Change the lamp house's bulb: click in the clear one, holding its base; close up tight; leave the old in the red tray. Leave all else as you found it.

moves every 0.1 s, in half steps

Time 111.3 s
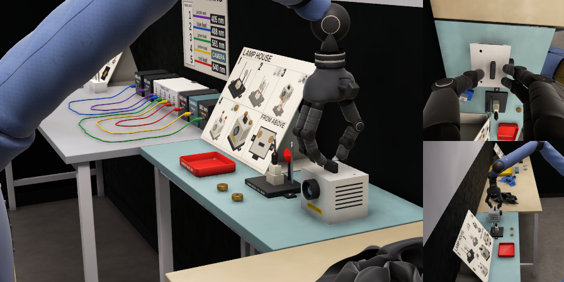C515 R553601597500600500407500464036t500469676i515528678m485528678e488492507

R473454540502536495500e504504509
R458470568504560494500e516516514
R450488580506574495500e519520524
R448496586508576494500
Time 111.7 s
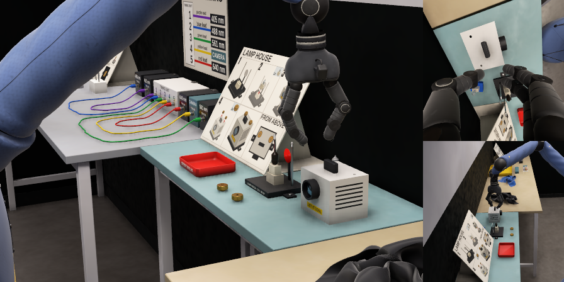C515 R545594609504600502400504502036t500469676i515528678m485528678e489493510

R448498584510576493500
R446496585511576495500
R446498585513576496500e515516544
R448498584513576496500e512514547
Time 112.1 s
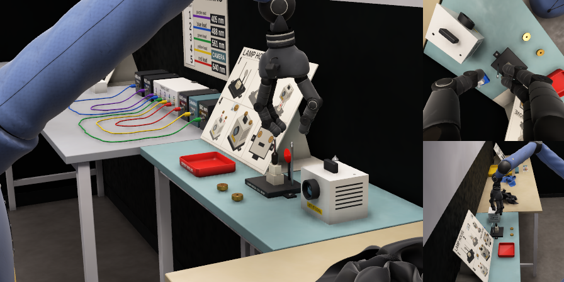C515 R535594627511599505417507556036t500469676i515528678m485528678e492496518

R449504578513572496500e511514550
R463522556510552497500e505508538
R478538533508532498500e499500525
R491534513e498498510
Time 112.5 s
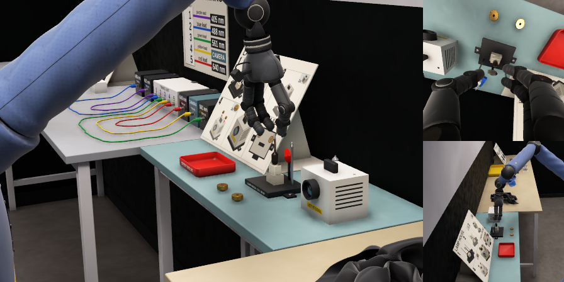C515 R527599639516599506446504584036t500469676i515528678m485528678e492496528

R495522503e497498504
R497510499
hold
hold
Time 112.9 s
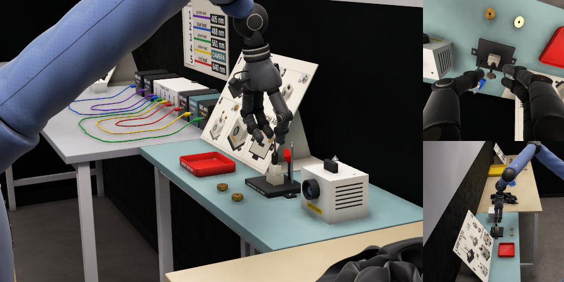C515 R527602639516598506447503585036t500469676i515528678m485528678e491496528

hold
hold
R501506502
R505518502
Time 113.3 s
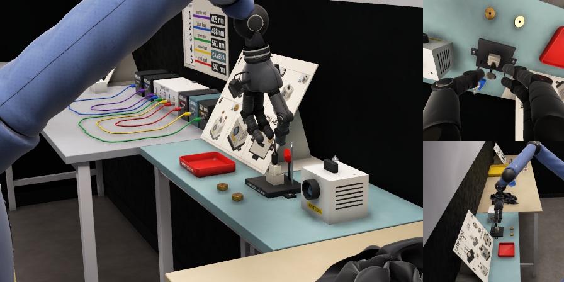C515 R527603639516599507447503584036t500469676i515528678m485528678e492496528

R506534504
R504546503e520524508
R501550502e519524506
R498544501500500500500
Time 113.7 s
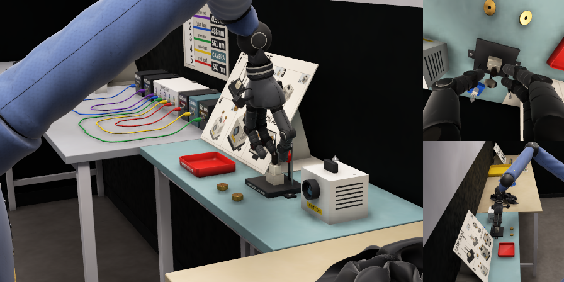C515 R529613640516599506447503584036t500469676i515528678m485528678e495500529

R498534501
R498524501
R496518502
R496512502
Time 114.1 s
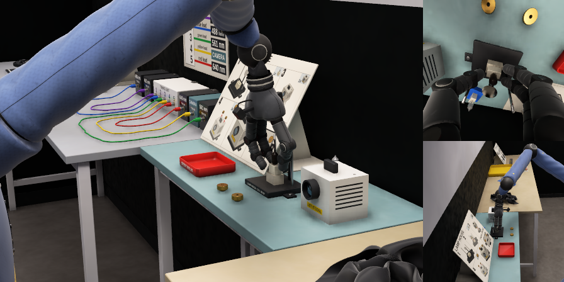C515 R529619640516599506447503585036t500469676i515528678m485528678e497504530

R498506501
hold
hold
R496498502
Rt500503500i500496500m500497500
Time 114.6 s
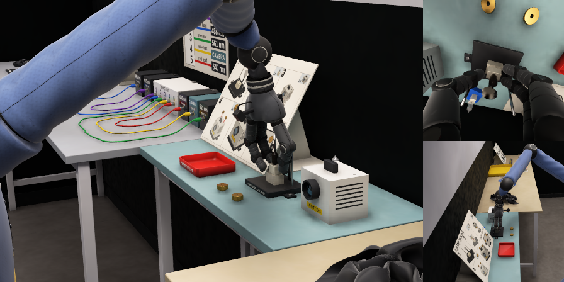C515 R529620640516599506447503584036t500470676i515528678m485528678e498504530

Rt500511500i500490500m500490500
Rt500504500i500498500m500498500
Rt500506499i500495499m500495499
Rt500515494i500489496m500489496
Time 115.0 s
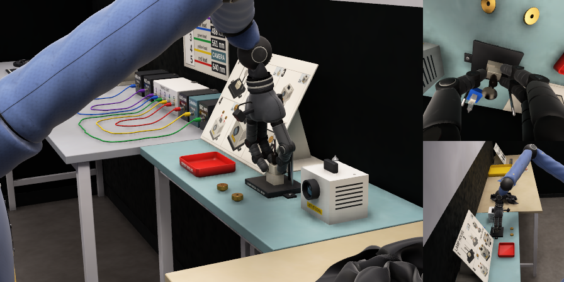C515 R529620639516599506447503585024t500475676i515522677m485523677e498504530

Rt500526488i500480492m500480492
R496496502t500526488i500482493m500480492
R497490504t500528487i500488496m500476491
R497482504i500492498
